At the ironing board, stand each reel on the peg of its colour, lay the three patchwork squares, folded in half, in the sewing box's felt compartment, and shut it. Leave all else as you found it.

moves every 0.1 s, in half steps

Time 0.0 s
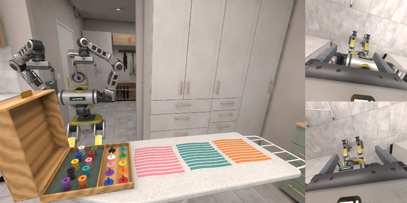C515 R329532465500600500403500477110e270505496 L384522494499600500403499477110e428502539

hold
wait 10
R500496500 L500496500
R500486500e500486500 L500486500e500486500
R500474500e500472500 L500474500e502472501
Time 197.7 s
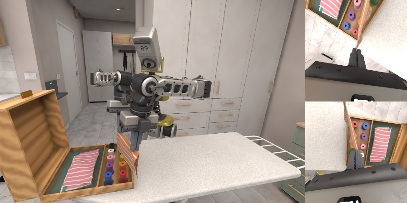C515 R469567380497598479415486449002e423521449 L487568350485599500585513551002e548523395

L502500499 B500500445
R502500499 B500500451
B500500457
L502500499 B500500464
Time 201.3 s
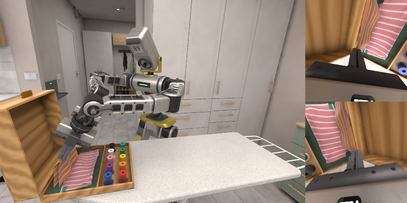C515 R417577385452583471418446481002e414524467 L425577351446584495582554519002e518535388

R495516499498500501500 L493516497
R500516500 L500516500
R505514501500500500500 L505514501
R508512502e505498497 L510512501499500498500e507496496
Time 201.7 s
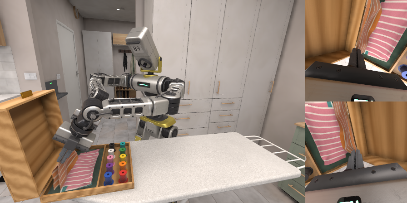C515 R416581385452583471418446481002e414526467 L424581351445584494582555519002e518537388

R511512503502500499500 L510514501
R511512503 L510512501502500499500
R511512503 L511512503
R514512503499500498500 L514510503
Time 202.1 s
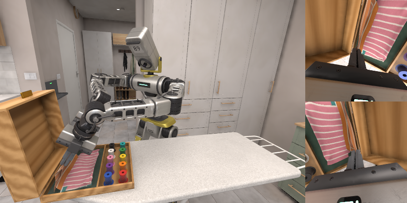C515 R418583386452583471418446481002e415526466 L426583352446584495582554519002e520537387

R515510505 L515510502499500498500
R514510503501500497500 L515510502501500497500
R514510503 L514510503
R515510502 L516512504
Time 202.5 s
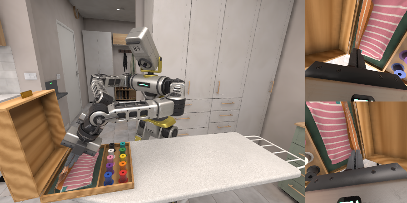C515 R421586386454584471417447481002e415527466 L429586352447585495583553519002e523538387

R516510504502500499500 L516510504499500498500
R515510505 L514510503501500497500
R512510504499500498500 L511510503501500497500
R511512503499500498500 L513512502
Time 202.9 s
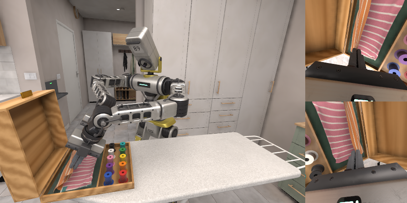C515 R424588387454584472417448480002e416528465 L432588353448586495583551520002e526539386

R513512502 L513512502
R514512503502500499500 L513512502501500497500
R512512504 L513512502
R511512503501500497500 L511512503
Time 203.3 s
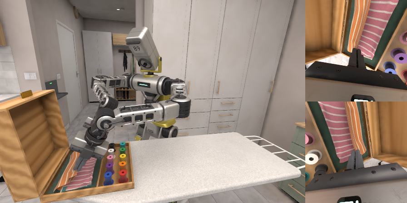C515 R427591388455585472416449480002e417530465 L435590354450586495584550520002e528540386

R511512503 L511514503
R511514503 L511514503499500498500
R511514503 L511514503501500497500
R511514503501500497500 L511514503
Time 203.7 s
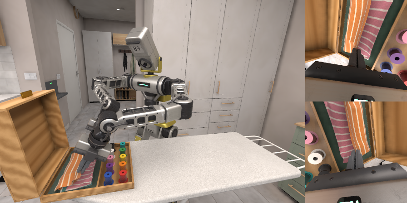C515 R430594389456585472416450480002e417532464 L438594354451587496585549520002e531541386

R511516503 L510514501
R508514502 L510514501499500498500
R508514502 L511514503
R511514503501500497500 L511514503501500497500
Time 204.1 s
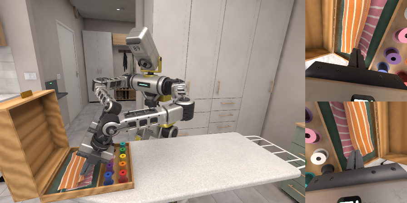C515 R432597389457586472415451480002e418533464 L440597355452587495585548520002e533542386

R511510503 L510512501
R508506502501500497500 L507506500501500497500
R505504501 L504502502
L501500502
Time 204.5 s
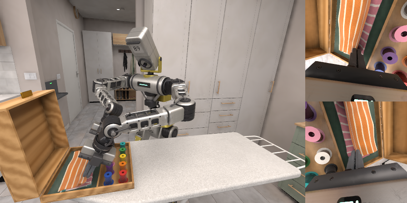C515 R434599389459587472414453480002e419535464 L442599355453588496586547520002e533542386

hold
hold
R501500502 L503500501
R505500501 L505502501
R505500501 L507502500
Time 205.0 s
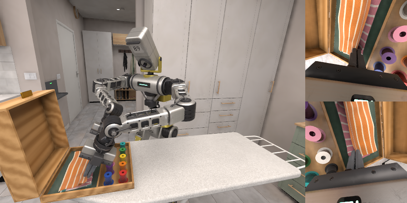C515 R434599390459587472414453480002e419535464 L442599356453588496586547520002e534543386

R505502501 L507500500501500502500
R507502503 L507500500
R507500503 L507502500
R503500501500502500500
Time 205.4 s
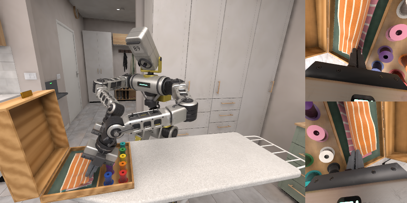C515 R436599390459587472414453480002e419535463 L444599356452588497586547520002e536543386

hold
R500500500
hold
R501500502500500500514 L500500500500500500514
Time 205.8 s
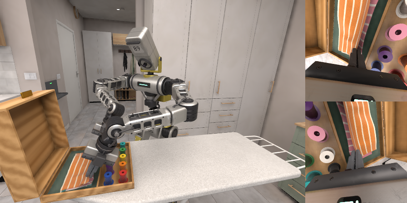C515 R436599390459587473414453480002e419535463 L444599356453588496586547520002e536543386

hold
R500500500
L501498502
R502498499 L501498502499500498500
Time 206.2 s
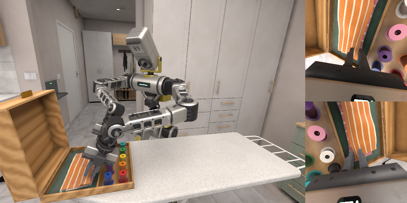C515 R436599390459587473414453480016e419535463 L444599356452588497586547520016e536543386

R505496501500498500500 L504496502
R508494502 L507494503
R508492502e505488497 L510492501e506500499
R510492501 L510490501e511488498
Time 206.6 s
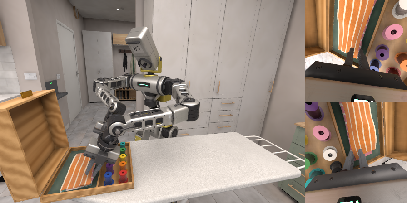C515 R437598390459587472414453480016e420533463 L445598356453588496586547520016e537542386

R510490501 L510492501
R509488504 L508488502
R508488502 L508488502
R508488502 L508486502
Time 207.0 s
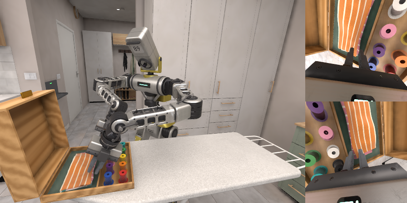C515 R439595391459587472414453479016e420532463 L447595357453588496586547520016e540540386

R510488501 L508488502
R510486501 L508486502
R508482502501500497500 L508482502501500497500
R508476502503500493500 L508476502500500493500
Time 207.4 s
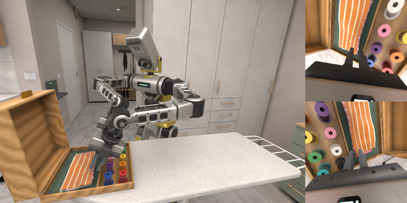C515 R442592391460588473413454479016e421530463 L450591357454589496587545520016e542539386

R508474502502500492500 L508474502502500492500
R508474502501500490500 L508474502504500491500
R508474502502500492500 L509474504504500491500
R509474504503500489519 L509472504503500489519
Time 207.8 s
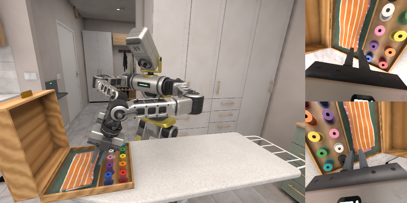C515 R444586392466591474411461479016e419528463 L451585358461592498590539521016e540535385

R514472503505500481500 L514472503503500482500
R518468503507500473500 L518470503505500474500
R521466504507500470500 L521468504506500468500
R519468505507500473500 L519468505507500470500
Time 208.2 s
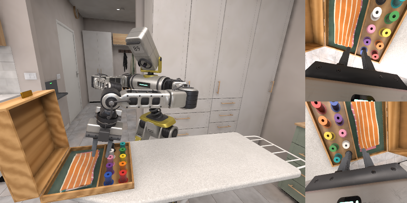C515 R448578393485597479405480477035e417527465 L455579359480598502596519522035e534530385

R511482503503500482500e491490505 L512480504505500481500
Re497492502
hold
L499500498
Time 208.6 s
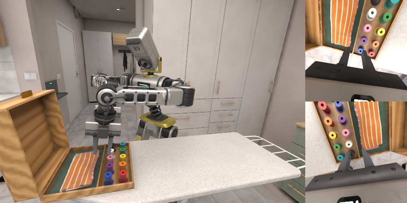C515 R449577393491597480404486477035e416526465 L457577359485599504596513523035e531528386

R500498500
hold
R499500503502502499500 L498498501501498502535
R492498517503506498500 L493482504501488506500
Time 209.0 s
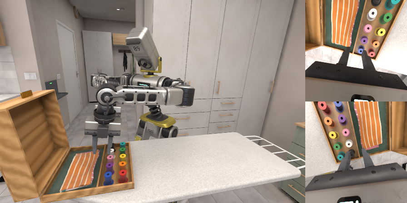C515 R449577393491598480404486477035e416526466 L456577359485599504596514523036e530528386

R482496532502508496500 L485466507502476511500
R478492541501510495500 L482458509503472512500e510478501
R478494541502510492500 L482458509506472513500e510480501
R479494539503510493500 L483460506506470513500
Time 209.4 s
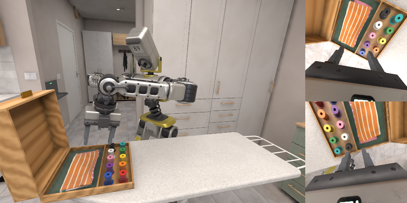C515 R444575402494598482402491485035e408526471 L452567361474597502587522544070e533525386

R479494539503510493500 L483460506506470513500
R480492540503510493500 L483460506506472513500
R480494540503510493500 L481458507504472514500
R479494539503510493500 L481458507503472512500
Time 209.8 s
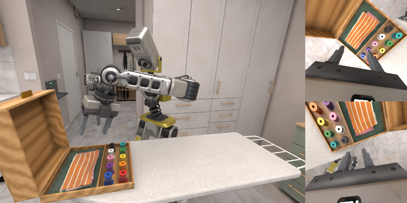C515 R440574410497599484400496491035e400526477 L449559362466594499574528561070e534522386

R479494539503510493500 L483458506505472511500
R479494539503510493500 L483458506506472513500
R480494540503510493500 L483458506504472514500
R481494538503510493500 L482460504503472512500
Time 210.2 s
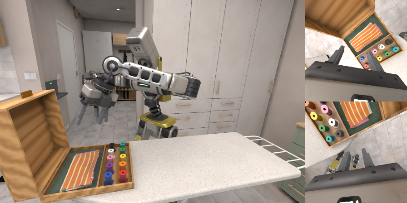C515 R434572419501599486400501500035e393527484 L444549363457590492554532578070e535520386

R481494535503508493500 L477462505505472511500e496480505
R480498533502508496500 L470464504508476514500
R478500530502508499500 L467466504512480516500
R481500526502508499500 L463468504514480519500
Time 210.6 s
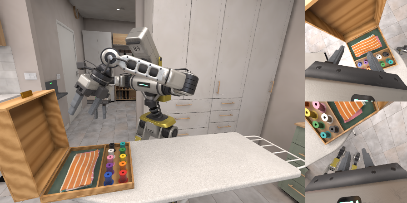C515 R430572426503599487400504506035e388528491 L438541364449585490535531588070e533517387

R482500525502508499500 L460470503514480519500
R482502525503510501500 L457472503513482518500
R481502526503510501500e489492523 L457470503513482518500
R481502526502508499500 L459470502513480518500
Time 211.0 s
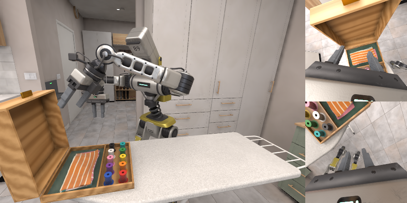C515 R427572431502599489401504513035e385527497 L430536365440579491520526594070e528516388

R481500526502508499500 L459468502513480518500
R482502525502508499500 L459468502513482518500
R482502525502508499500 L459470502511482519500
R482502525504508500500 L459470502513480520500
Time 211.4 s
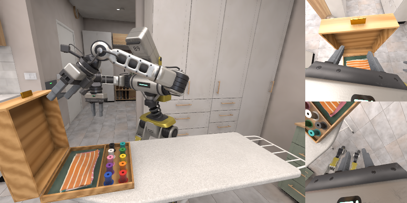C515 R422573437502599490402504520035e383528503 L419528365430570488500517599070e523515389

R481500526504508500500 L461470501514480519500
R481502526502508499500 L461470501513482518500e481490507
R481502526502508499500 L461468501513482518500e479486508
R483500522502510499500 L463470501513480518500
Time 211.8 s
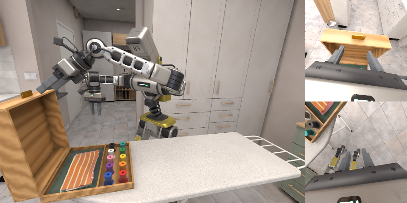C515 R418573443502600491404504526035e380528509 L411521365423561484484505599070e519513390

R485500518503508501500 L469476500512482516500
R491502512 L479484501507490512500
R494500509500502500500 L488490500
R498500504 L495496499
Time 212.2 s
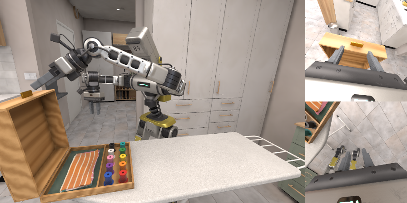C515 R416573445502600492404504529035e379528512 L407518365420557482477500597070e516513391

hold
hold
hold
L497502499500500500496
L493504500
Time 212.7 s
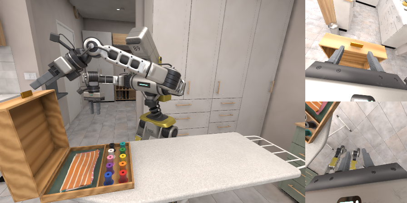C515 R416573445502600492404504529035e379528512 L406518365420557482477500597067e516513391

L490504499
L490504499
L492506498499498498500
L490506499
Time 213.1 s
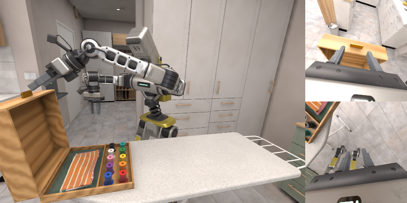C515 R416573445502600492404504529035e379528512 L404519365420557481477500597066e513513392

L490506499500500500500
L491506496
L491506496
L488504500
